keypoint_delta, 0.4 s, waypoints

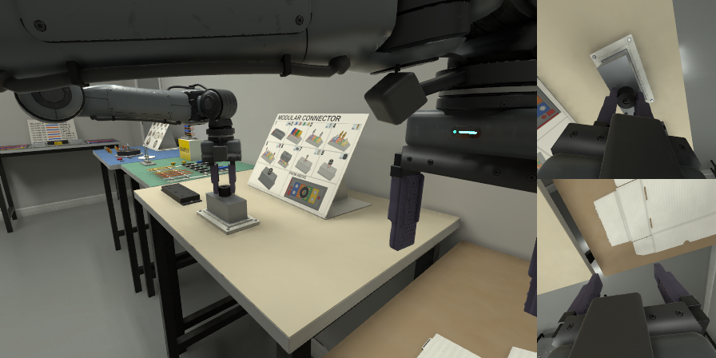R 160 125 204, 0 100 0, 50 0 -86, 94. L -118 193 667, 1 100 0, -100 1 -7, 32. Base. Camera 280, 0 25 97, 100 2 0

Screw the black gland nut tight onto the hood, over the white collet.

R500500500 L500499500521500535478501469 B500500500
